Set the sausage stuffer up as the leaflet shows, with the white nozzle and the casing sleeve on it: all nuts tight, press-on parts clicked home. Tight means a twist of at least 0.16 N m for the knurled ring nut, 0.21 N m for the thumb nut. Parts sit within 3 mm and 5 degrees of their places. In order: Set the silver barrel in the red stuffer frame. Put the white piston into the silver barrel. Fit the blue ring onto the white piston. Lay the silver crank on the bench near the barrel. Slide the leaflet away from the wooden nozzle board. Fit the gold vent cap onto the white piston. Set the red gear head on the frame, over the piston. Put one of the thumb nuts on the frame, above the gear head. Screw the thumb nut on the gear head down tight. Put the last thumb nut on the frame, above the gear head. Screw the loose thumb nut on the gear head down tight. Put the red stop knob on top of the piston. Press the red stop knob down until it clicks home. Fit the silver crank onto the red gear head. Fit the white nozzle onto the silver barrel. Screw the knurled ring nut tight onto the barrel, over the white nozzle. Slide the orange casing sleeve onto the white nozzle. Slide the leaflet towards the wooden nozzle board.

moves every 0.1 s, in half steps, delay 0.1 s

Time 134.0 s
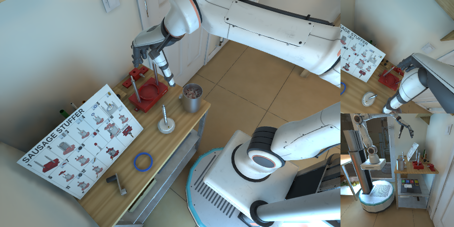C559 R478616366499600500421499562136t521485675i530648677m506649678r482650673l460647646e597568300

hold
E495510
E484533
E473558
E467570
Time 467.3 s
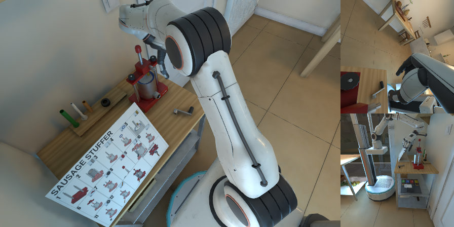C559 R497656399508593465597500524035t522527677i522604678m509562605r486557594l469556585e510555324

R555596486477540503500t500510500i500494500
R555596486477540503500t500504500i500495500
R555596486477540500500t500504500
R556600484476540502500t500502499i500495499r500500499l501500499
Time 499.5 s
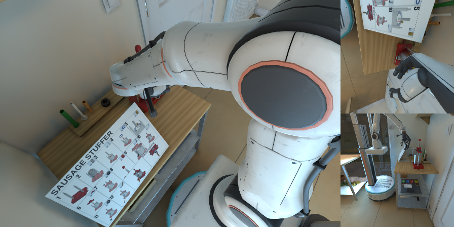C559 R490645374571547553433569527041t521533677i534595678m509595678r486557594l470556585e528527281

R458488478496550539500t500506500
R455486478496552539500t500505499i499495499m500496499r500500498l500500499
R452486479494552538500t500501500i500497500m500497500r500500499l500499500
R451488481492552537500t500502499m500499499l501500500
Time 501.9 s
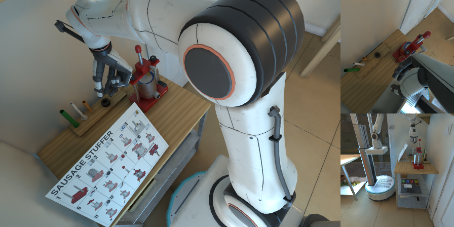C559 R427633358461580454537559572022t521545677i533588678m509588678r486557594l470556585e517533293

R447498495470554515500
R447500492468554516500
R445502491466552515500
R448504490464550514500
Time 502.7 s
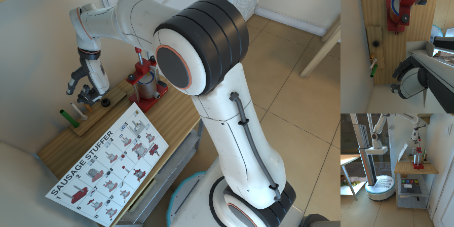C559 R400633356417548471551586494022t521545677i533588678m509588678r486557594l470556585e508541302

R448516493456544512500
R448518493453544512500
R452520495453542512500
R454522499453542512500
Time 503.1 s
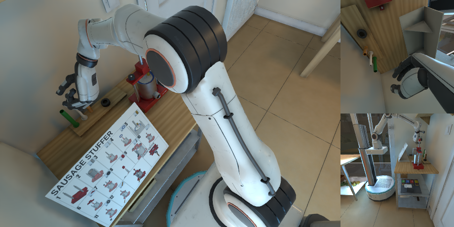C559 R388636356407534487535579450022t521545677i533588678m509588678r486557594l470556585e504546308

R457528503453542510500
R461532507453540510500
R465536512453540512500
R469542517455542511500
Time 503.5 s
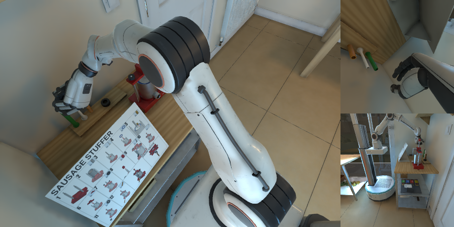C559 R379641358404528504513559420022t521545677i533588678m509588678r486557594l470556585e499553313

R475552523456542509500
R481560528454544508500
R491568532457544507500
R499576534459546506500
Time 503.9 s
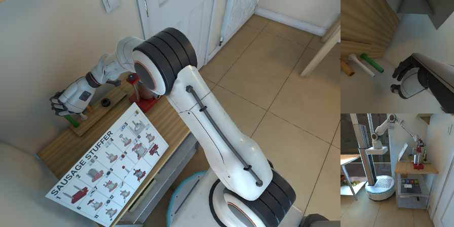C559 R372654365408528528478523405022t521545677i533588678m509588678r486557594l470556585e495561318

R503570530466540503500
R507554523476530502500
R507528511490516501500
hold
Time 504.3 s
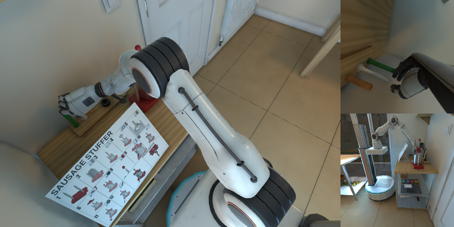C559 R372668372417535543454500411022t521545677i533588678m509588678r486557594l470556585e492568321

hold
hold
R503500499500500500500
R500504500
R500508500500502500500
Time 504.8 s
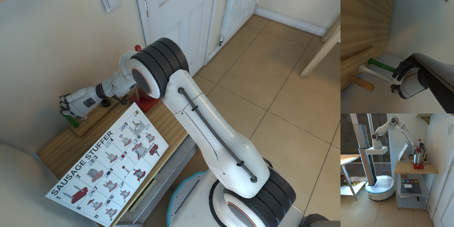C559 R373668372417535544453501412022t521545677i533588678m509588678r486557594l470556585e491569322

R500508500502502501500
R501508498
R501510498
R501510498
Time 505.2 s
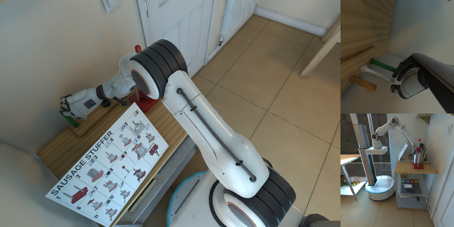C559 R372670373418534545452501412022t521545677i533588678m509588678r486557594l470556585e491570322

R503510499
R503508499
R502508501
R502508501
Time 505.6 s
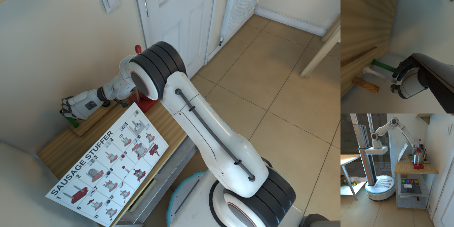C559 R372673372418534545452501412022t521545677i533588678m509588678r486557594l470556585e490572323

R503508499
R503510499
R501510498
R501506498
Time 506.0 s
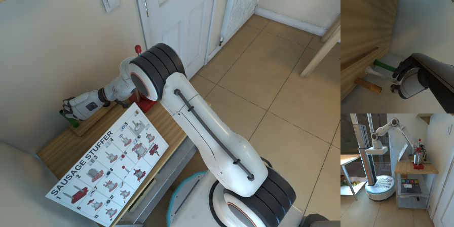C559 R372675373418534545452501412022t521545677i533588678m509588678r486557594l470556585e489573323

hold
R503498499
hold
Rt500502500i500499500m500499500
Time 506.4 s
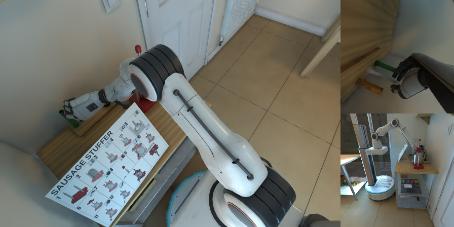C559 R372677373418534545452501412022t521545677i533588678m509588678r486557594l470556585e489574323

Rt500506500i500495500m500495500
Rt500506500
Rt500506500i500495500m500495500
Rt500505500i500495500m500495500
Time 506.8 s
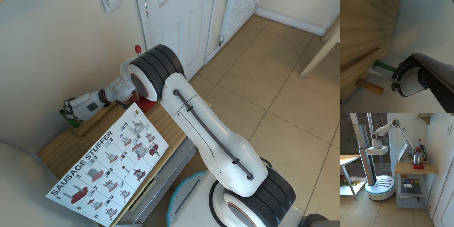C559 R372677373418534545452501412012t521550677i533583678m509583678r486557594l470556585e489574323

Rt500501500i500499500m500495500
Rt500503499i500498499m500499499
Rt501510497i499496498m500497498r500500498l500500498
Rt501517495i499493498m500495497r500500496l501500496
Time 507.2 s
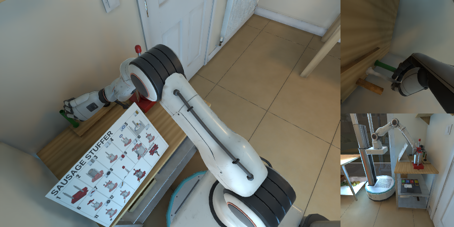C559 R372677373418534545452501412010t521550677i534582678m509580679r486557594l470556585e489574323

Rt502519493i498491497m500492496r500500496
Rt502518494r500500496l501501496
Ri498490497m499491496r500500496l501501496
Rr500500496
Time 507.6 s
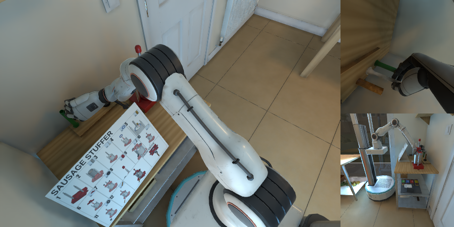C559 R372677373418534545452501412007t522553677i533582678m509581678r486557588l470556579e489574323

Rr499501496l500501497
Rr499501496l500501497
hold
Rr500501497l500501497
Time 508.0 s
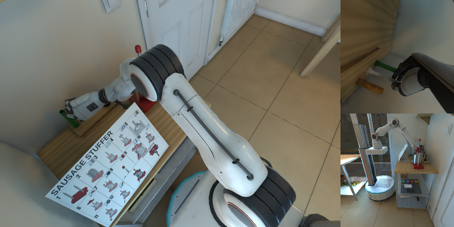C559 R372677373418535545452501412007t521553677i533581678m509580678r486557583l470558575e489574323

hold
hold
R501486498r499502499l500501499
R501474498
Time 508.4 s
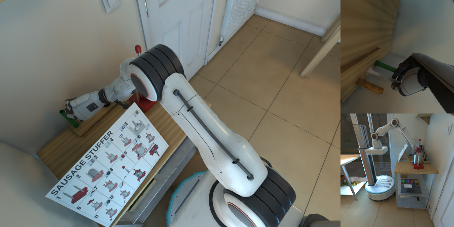C559 R372676373418535545452501412007t522553677i533581678m509580678r486558581l469559573e489574323

R502460501
R502458501r500502499
R502472501
R501492498
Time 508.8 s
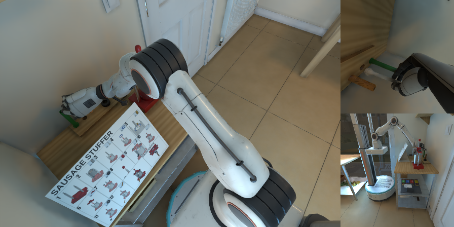C559 R372669373418534545452501412007t521553677i533581678m509580678r486561580l469560572e491569322

R501498498
hold
hold
hold
R511478490507496495500
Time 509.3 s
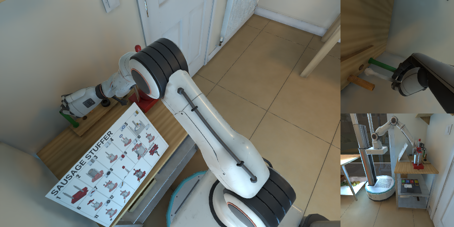C559 R372669372418534545452501412007t521553677i533581678m509580678r486561580l469560572e491569321

R519454476515492490500
R528428463523486484500
R533416455529484478500
R537402452532482477500
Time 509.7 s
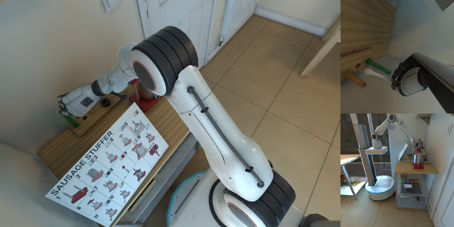C559 R377658367417536544460517410007t521553677i533581678m509580678r486561580l469560572e495559316

R535404451530480476500
R537404452531480474500
R542404452534480474500
R557414462538476474500
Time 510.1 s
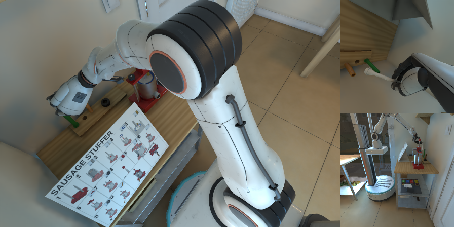C559 R383641357418539541475541412007t521553677i533581678m509580678r486561580l469560572e506541301

R575428479540470475500
R594448497540464475500
R606466513540460475500
R612474519540458475500
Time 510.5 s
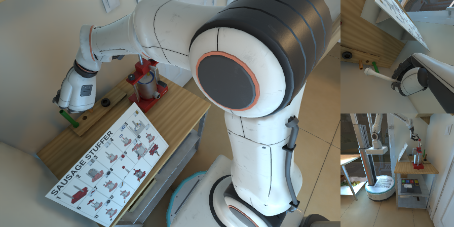C559 R402625351416542534507571429007t521553677i533581678m509580678r486561580l469560572e520531288

R612476519539460477500
R610476518539460477500
R611476516541460478500
R609490512535462483500
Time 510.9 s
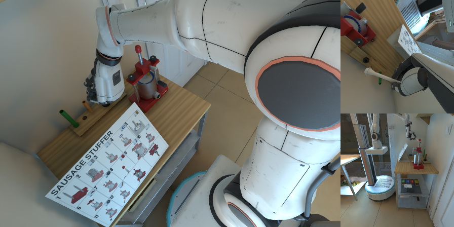C559 R422621354414546522533583456007t521553677i533581678m509580678r486561580l469560572e531526280

R603508507527466490500
R598528502515468502500
R594542497506470510500
R593552496501470514500
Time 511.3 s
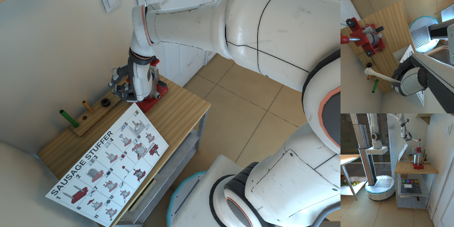C559 R447623355411546505545588487007t521553677i533581678m509580678r486561580l469560572e541525272

R589552494501470514500
R589556494500470516500
R591556495500470516500
R594556494500468516500
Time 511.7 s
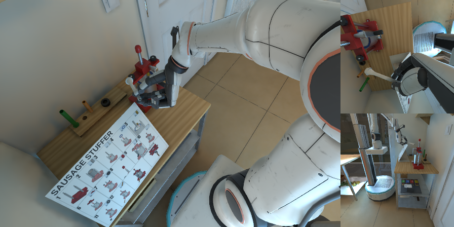C559 R466634353407534485535593496007t521553677i533581678m509580678r486561580l469560572e541525275

R595558493502466517500
R592560493502466517500
R591562495503466515500
R580568510507472508500
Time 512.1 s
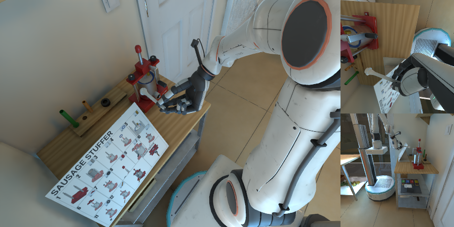C559 R487647351410522462522597504007t521553677i533581678m509580678r486561580l469560572e543528291

R563574523513478501500
R541580538524486491500
R522584550531494483500
R512584555533500480500
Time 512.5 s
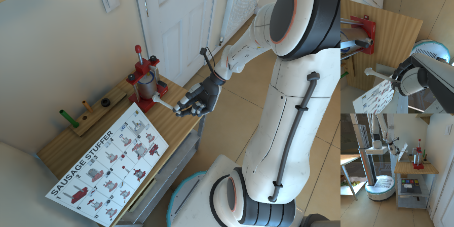C559 R499663357416527453521596519007t521553677i533581678m509580678r486561580l469560572e546535309

R511586557535502479500
R511584557536502477500
R509582556535502476500
R507568548530502480500
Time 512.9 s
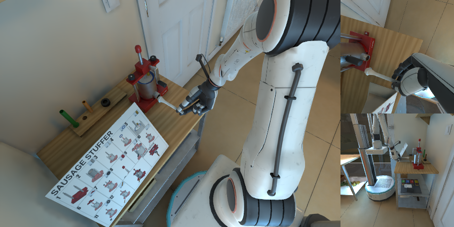C559 R502683369422549461533585541007t521553677i533581678m509580678r486561580l469560572e545540316

R505550535522502485500
R501526519515502490500t501517494i499490496m500493497
R498508508
hold
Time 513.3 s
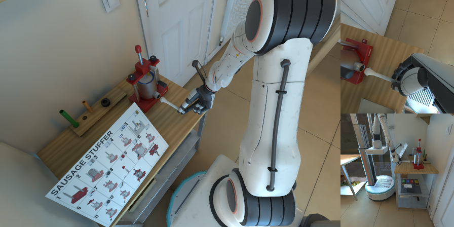C559 R504694376426559467539577551007t521553677i534581678m509580678r486561580l469560572e543544322

R500496500501502498500
R500498500
hold
hold
hold
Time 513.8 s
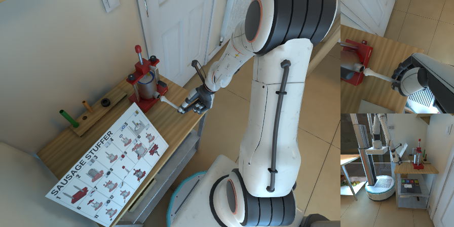C559 R504693376426560469540576551007t521553677i534580678m509580678r486561580l469560572e543544321

R498498499
R497498498
hold
R498498499t502518494m499492497
hold
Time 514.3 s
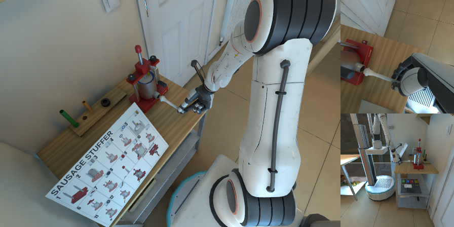C559 R503693376426560469540576551007t521553677i534580678m509580678r486561580l469560572e542543321

hold
R498500499
R495500501498502499500
R492498502
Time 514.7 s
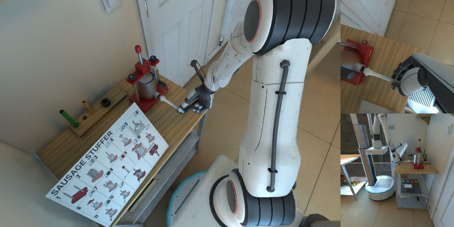C559 R503693376426560469540576551007t521553677i534580678m509580678r486561580l469560572e542544321

R489498503498502496500
R489498503498502496500
R489500503498502496500
R492500502
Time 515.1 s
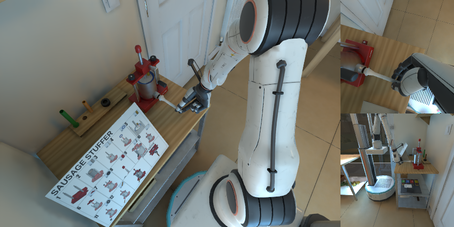C559 R501693377427561469543576549007t521553677i534580678m509580678r486561580l469560572e541544321

R491498504
R493498505
R493498505t503518494m499492496
R492498507
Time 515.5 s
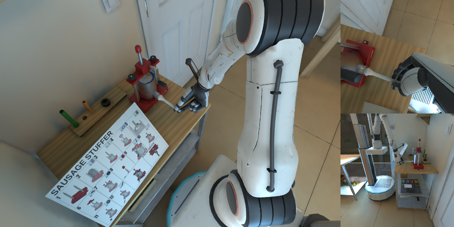C559 R499694378428561468543576548007t521553676i534580678m509580678r486561580l469560572e539544322

R501498498
hold
hold
hold
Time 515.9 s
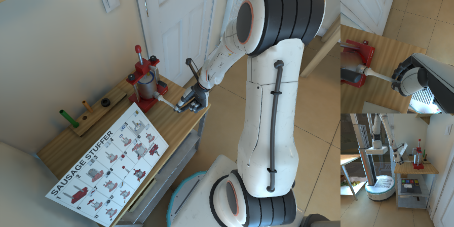C559 R499694378427561469543576548007t521553677i534581678m508580678r486561580l469560572e540544322

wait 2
R500498500
R498498503
R494498506
R493498505
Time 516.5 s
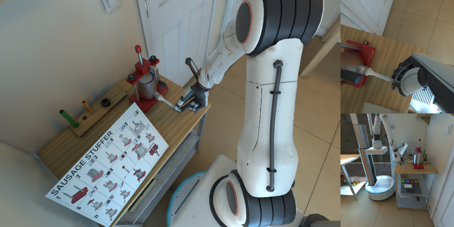C559 R498694379427561469543576548007t521553677i534581678m508580678r486561580l469560572e539544322

R493500505
R493500505
hold
R501498498t505518495i497490497
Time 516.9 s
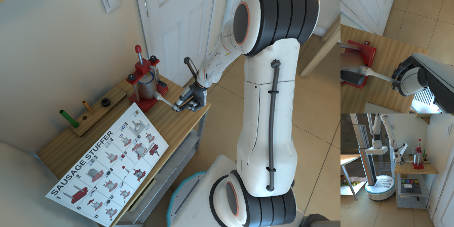C559 R497694380428561468543576548007t521553676i534581678m508580678r486561580l469560572e539545323

hold
hold
hold
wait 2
R497498501
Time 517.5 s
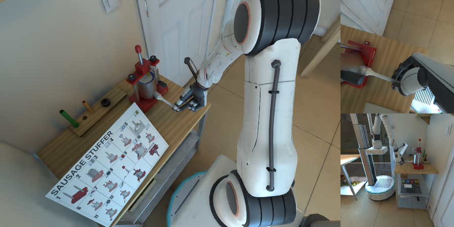C559 R497694380427561469543576548007t521553677i533581678m508580678r486561580l469560572e539545323

R495498501
R495498501
R496498502
hold
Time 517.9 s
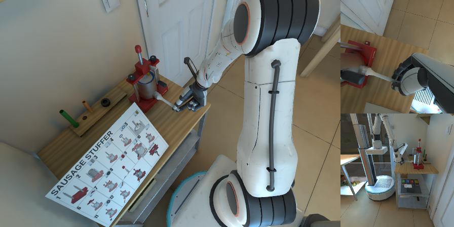C559 R497694380427561468543576548007t521553677i533581678m508580678r486561580l469560572e539545323

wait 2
Rt503511497i499494498m500495498
R498498499t501502500i500499500m500499500
Rt500499500i500501500m500501500
Rt500499500i500501500m500501500
Rt500498499i500502499m500502499
R502496501t500498500i500502500m500502500
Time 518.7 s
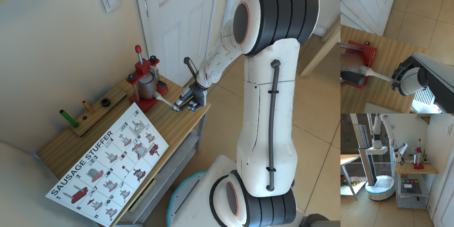C559 R497694380427561469543576548011t520551677i533583679m508583679r486561580l469560572e539545323

R515484506t501493500i500507500m500507500r500498503l501498503
R530472513t501492500i500507500m500508500r500496505l500498504
R538466515i500505500r500497509l501497508
R536468514t500498500i500501500m500501500r500499506l500499505
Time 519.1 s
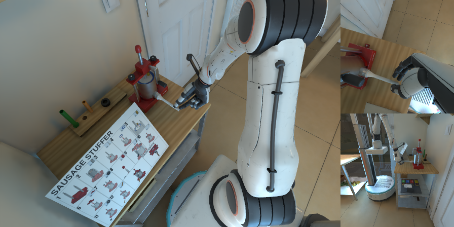C559 R501690382427561469543576548026t521544677i533590678m509591678r486558584l469558576e540544321

R521480508r500500503l501500504
R506494501r500500503l501500502
Rl501500502
Rr500500503l500500502
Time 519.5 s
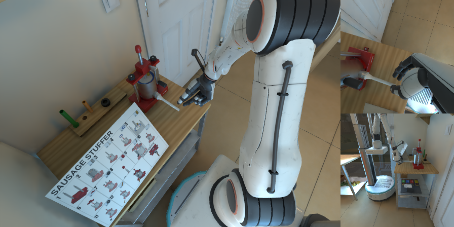C559 R505687384427561469543576548026t521543677i533590678m508591678r486557590l469557581e543542320

Rr500500503l500500502
Rt500494501i500509502m500495496r500500502
Rt499476503i497528504m499479479
Rt500457501i494544501m499474455
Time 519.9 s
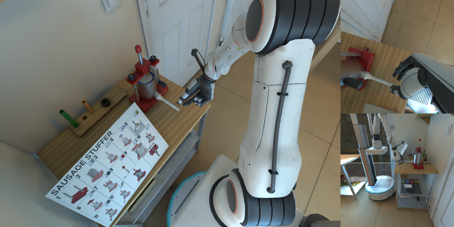C559 R505687384427561469543576548031t521539678i533596680m508586675r486557593l469556584e543543320

Rt501453498i490544496m500480442l501499501
Rt501466495i492529494m501494455r500500501
Ri495512496m501500478
Rm501500492
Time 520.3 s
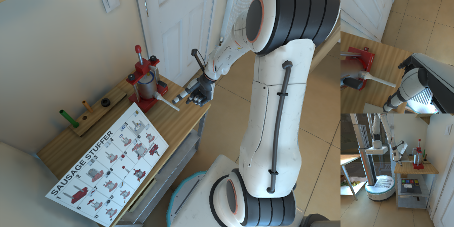C559 R505687384427561469543576548093t521489677i524645678m508561614r486557593l470556584e543543320

hold
Rm500500498
hold
R491488499498502499500t500511502i499488502
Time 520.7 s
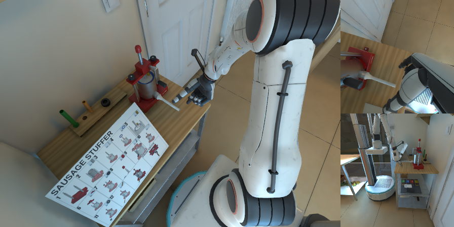C559 R505687384427561469543576548099t521484675i522648676m509562606r486557594l470556585e543543320

R474470501495506497500t500517502i499482502
R453448501491510495500t500516501i500484501
R435432497490512494500t500511500i500489500
R422420491489514491500t500510500i500489500
